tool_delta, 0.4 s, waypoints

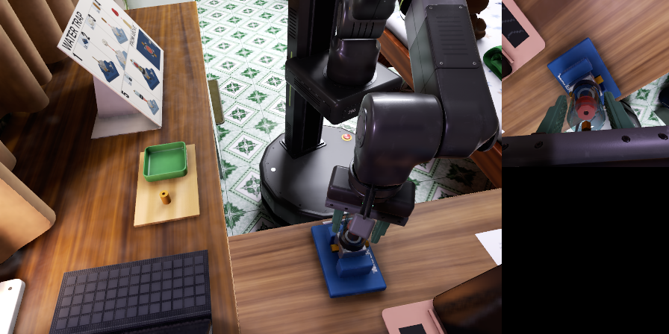R 145 477 273, 0 100 0, -94 0 34, 52. Camera 1335, -5 75 66, 100 6 0

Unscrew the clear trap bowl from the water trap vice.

R500500500500500559500
